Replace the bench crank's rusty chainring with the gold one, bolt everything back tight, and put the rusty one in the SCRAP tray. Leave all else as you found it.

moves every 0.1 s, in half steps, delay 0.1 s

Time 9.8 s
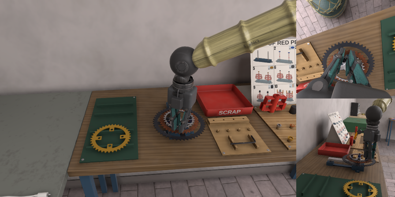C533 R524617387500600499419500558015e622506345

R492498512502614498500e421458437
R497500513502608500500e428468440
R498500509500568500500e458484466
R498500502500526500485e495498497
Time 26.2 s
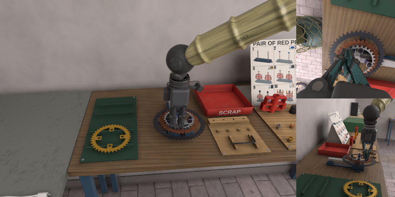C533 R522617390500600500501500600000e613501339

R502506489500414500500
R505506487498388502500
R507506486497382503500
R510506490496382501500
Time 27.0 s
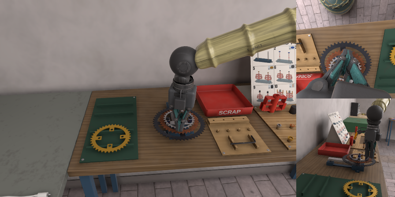C533 R525617387501600501402500519000e634518358

R513506505496386501500
R512506510498386500500
R511506512498388500500
R507506513498390500500
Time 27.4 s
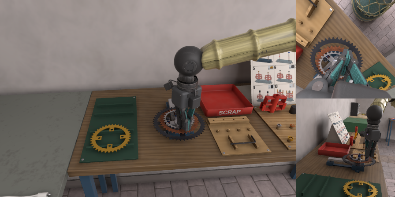C533 R528617387500600500421501439000e643531367

R503506516498392500500
R501506516498392500500
R499506516498392502500
R497506515498394502500
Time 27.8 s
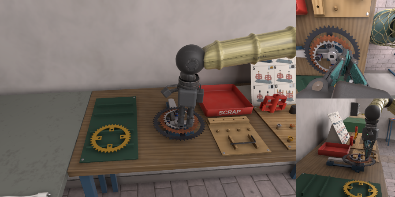C533 R529617390501600500489500401000e647542374

R493506516500394500500
R491506514500392500500
R490506510500392500500
R490506508500394500500
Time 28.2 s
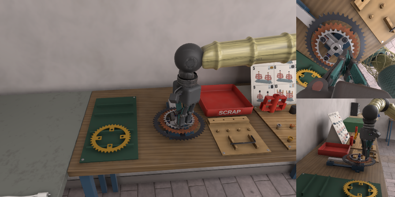C533 R528617393500600500563499423000e647551379

R488506509500394502500
R485506505498394502500
R484506503500394502500
R486506501500394502500e490542521
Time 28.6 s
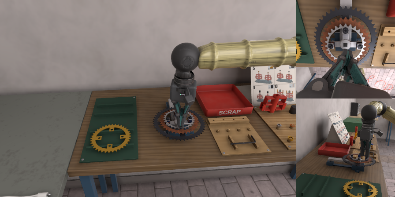C533 R526617394500600499599499490000e645558383

R487506499500410502500
R494506501500452502500
R497506503
hold
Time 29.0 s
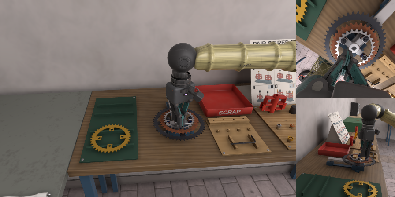C533 R524617393501600499588500548000e643564386

R499506504502498502500
hold
hold
R499506504500506502515
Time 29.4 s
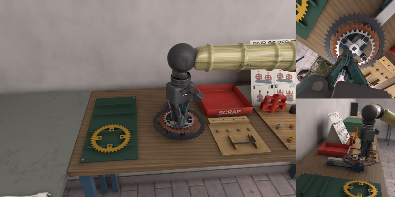C533 R524617393501600500587499549000e643564386

R501504504500518502500
R508504507502552500500
R514504507502588500500
R515502505502604500500
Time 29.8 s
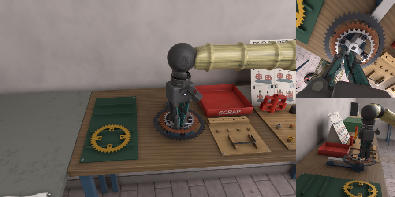C533 R524617394501600499595499531013e643562385

R514502499502606500500
R513502495502604500500e515472483
R513502493502602500500e513472483
R510502492502604500500e508468482
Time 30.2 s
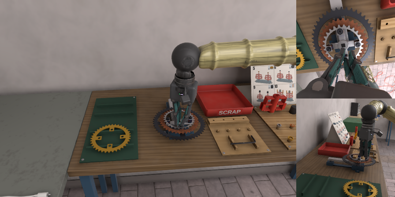C533 R527617394500600499589499455013e646555381

R508502490502604500500
R506502489502604498500
R503502487502604498500
R501502487502604500500
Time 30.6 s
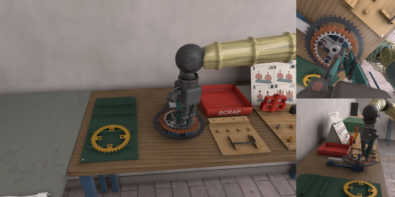C533 R529617392500600500531500405013e647547377

R499502486502604500500
R498500488500604498500
R494500489500606498500
R492500490502608500500
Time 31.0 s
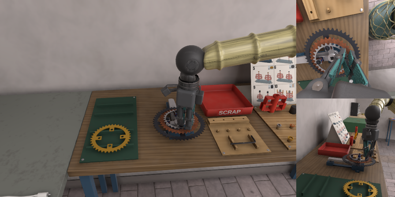C533 R529617389500600500455500411012e645537371

R490502490502608500500
R488502492502608500500
R485500495500610498500e464452465
R485500499500612498500
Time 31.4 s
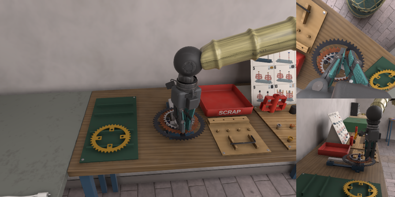C533 R527617387500600500404500472013e639525363

R486502503502614500500
R487502505502614500500
R487502507502614500500
R490502510502614500500
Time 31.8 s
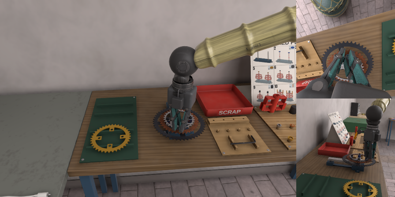C533 R524617387500600500416500554013e629514354

R492502512502614500500
R497502513500612500500
R498502511500580500500
R499502504500534500484
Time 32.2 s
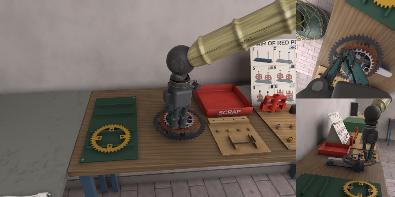C533 R522617390500600500486500599013e616503342

R500504500500504500500
R500504498500492500500
R501506494500458500500
R502506489500414500500
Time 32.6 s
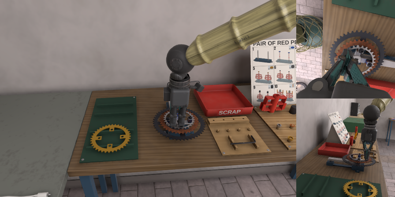C533 R522617390500600500500500600000e614502340

R505506487498388502500
R507506486498382502500
R510506490498382500500
R512506491496384501500
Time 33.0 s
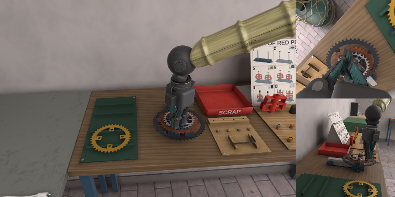C533 R523617388500600501433500574000e625510350

R513506495496382501500
R514506499496382501500
R513506501496384501500
R513506505497386503500
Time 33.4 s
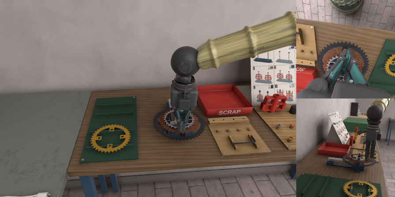C533 R526617387501600501400501497000e637522361

R512506508497388503500
R510506510498388500500
R507506513498388500500
R503506516498390500500
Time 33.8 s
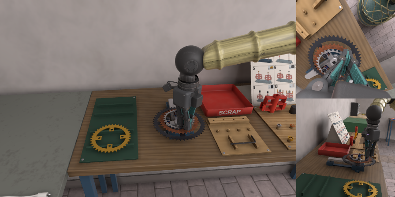C533 R529617388500600500435500424000e644534369

R501506516498392500500
R499506516500394500500
R497506517500394502500
R493506516498394500500
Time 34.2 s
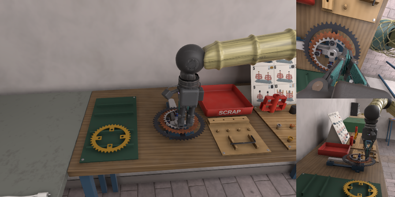C533 R529617391500600500509500400000e647545375

R493506514498394500500
R490506510500394500500
R488506509500392502500
R485506507500392502500
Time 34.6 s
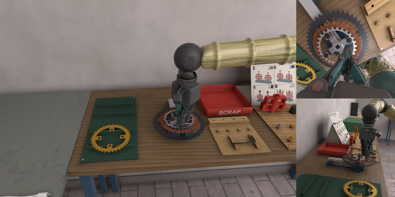C533 R528617393501600499577499436000e647553380

R485506505500394500500
R486506503500394502500
R486506501500394502500e492542520
R488506501500410502500
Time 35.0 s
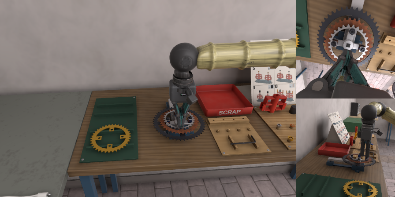C533 R525617394501600499600499510000e644560384

R492506502500450502500
hold
hold
R501504504500506502515
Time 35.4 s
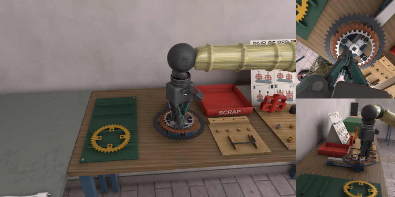C533 R524617393501600500587500549000e643564386

R501504504500518502500
R507504505502552500500
R514504507502588500500
R515502503502604500500
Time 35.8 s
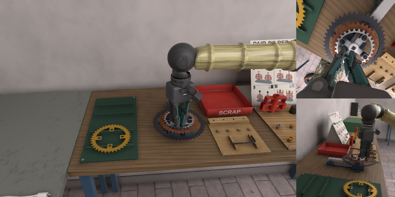C533 R524617394501600499595500531013e643563385

R516502499502606500500
R513502495502604500500e513474485
R513502493502604500500
R510502492502604500500
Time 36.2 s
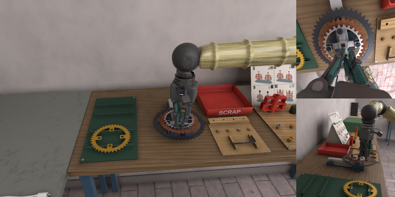C533 R527617394500600500589500455013e646556382

R508502490502604498500
R506502489502604498500
R503502487502604500500
R501502487502604500500
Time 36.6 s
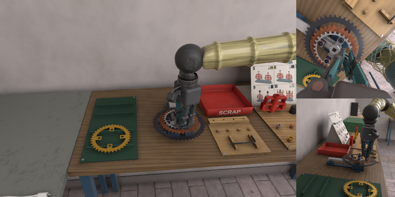C533 R529617392500600500531500405013e647547377

R499500488500604500500
R498500488500604500500
R494500489502606498500e482456475
R492502490502606498500
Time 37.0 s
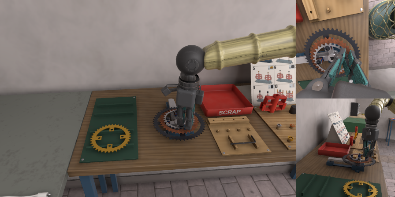C533 R529617389500600500454500411012e646537371

R488502490500608500500
R488500492500610500500
R487502495502610498500
R485502499502612498500
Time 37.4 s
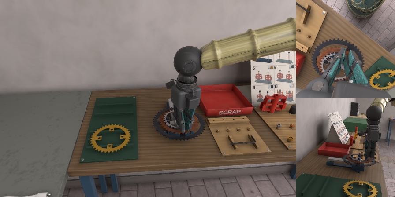C533 R527617387500600500404500472013e640527364

R486502503502614500500
R487502505500614500500
R488502509500614500500
R490502510502614500500
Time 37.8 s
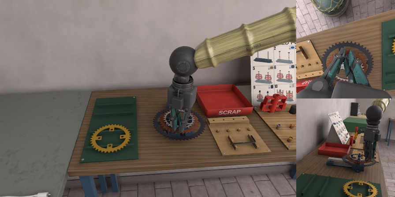C533 R524617387500600500416500554013e630514355

R492502512502614498500
R495502513502612498500
R498502511502580500500
R501502504500534500484
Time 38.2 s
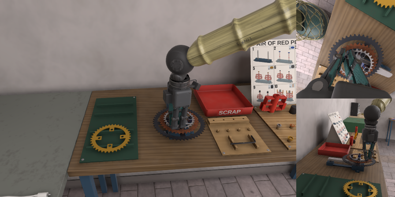C533 R522617390501600500486500599013e616504343

R500504500500504500500
R500504500500492500500
R501506494500458502500
R502506489500414502500
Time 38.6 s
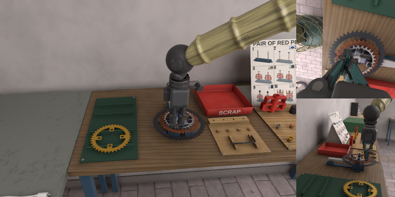C533 R522617390501600500499500600000e614502341

R505506487498390500500
R507506486498384500500
R510506488496382501500
R512506491496382501500
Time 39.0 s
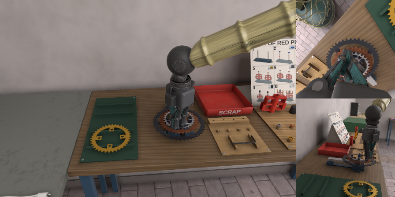C533 R523617388501600501433500574000e626510351

R513506495497382503500
R514506497497384503500
R515506501496384501500
R513506505498386500500
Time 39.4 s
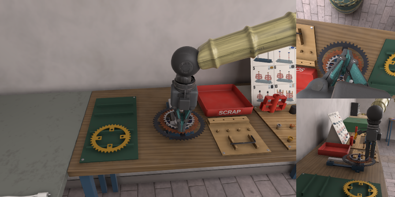C533 R526617387500600501400500497000e637523362

R510506510498388500500
R509506512498388500500
R507506513498390500500
R505506513498392500500
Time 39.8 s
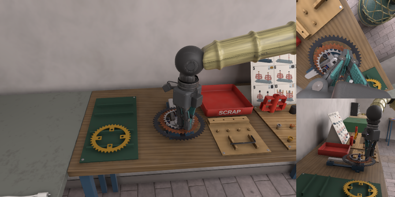C533 R529617388500600501435501424000e644535370

R501506516498392500500
R497506517498392500500
R495506515498394500500
R495506513498394500500
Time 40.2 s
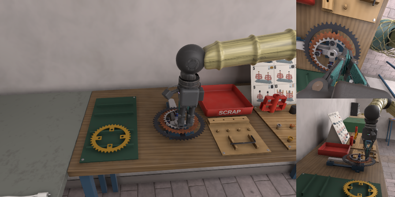C533 R529617391500600500509500400000e647545375

R492506512500392500500
R490506510500394502500
R488506509500394500500
R487506507500394500500e491546524
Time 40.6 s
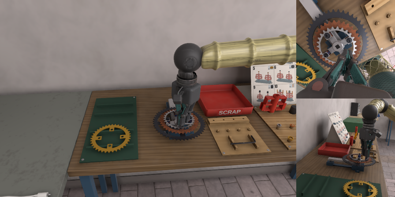C533 R528617393500600500577500436000e647553380

R485506507500394502500e490544522
R484506503498394502500e490538519
R485506499500394502500e489534517
R487506499500408502500e491530514
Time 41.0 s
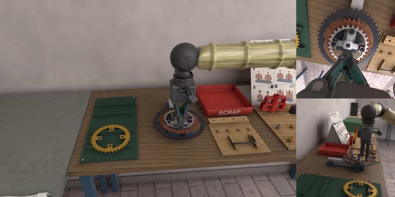C533 R525617394501600499600500509000e645561385

R492506502500450502500e496520509
R497506503500484502500
hold
hold
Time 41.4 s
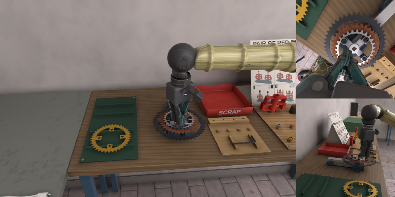C533 R524617393501600499587500549000e643565386

R501504504502506500515
R503504503502518500500
R507504505502552502500
R514504507502588500500
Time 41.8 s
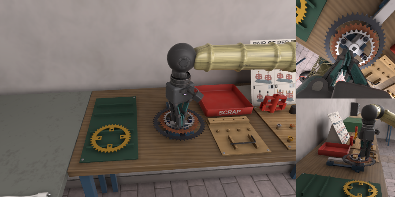C533 R523617393501600500590499543009e643564386

R515504503502604500500
R514502499502606500500
R513502495502604500500e515474485
R513502493502604500500
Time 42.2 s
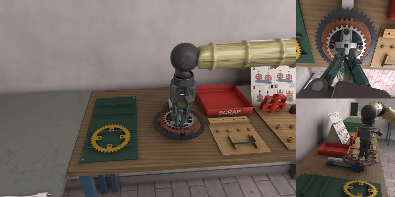C533 R526617394501600500596499473013e646557383

R510502492502604500500
R508502488502604500500
R506502489502604500500
R503502487500604500500
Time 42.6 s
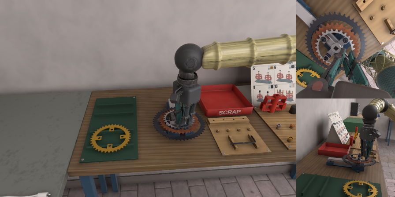C533 R529617392500600500549500413013e648550378

R501502487500604500500
R498500488502604498500
R496500489502604498500e485458477
R493500487502606500500
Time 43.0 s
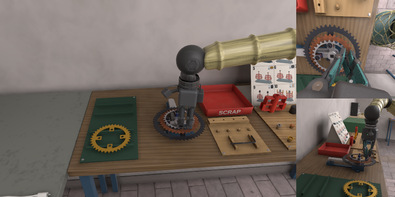C533 R529617390500600500473500404012e646540373

R492500490502608500500
R490500490500608498500
R488500492500608500500
R487502497502610500500
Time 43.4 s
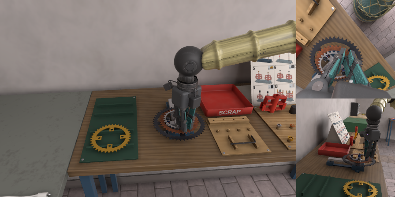C533 R527617387500600500412500453013e642530367

R485502499502612500500
R484502501500614498500
R487502505500614500500
R488502509502614500500
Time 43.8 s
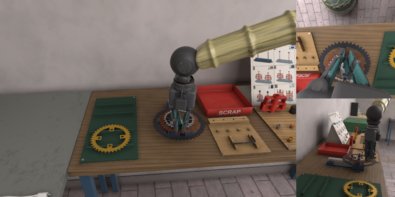C533 R524617387500600500406501535013e633518358

R490502510502614500500
R492502512502614500500
R497502513502612498500
R498502511500580500500
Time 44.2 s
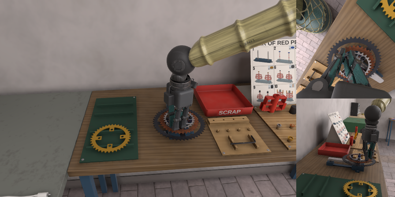C533 R522617389500600500466500594013e621506346

R499502504500532500484
R500504500500504500500
R500504498500492500500
R501506494500458500500
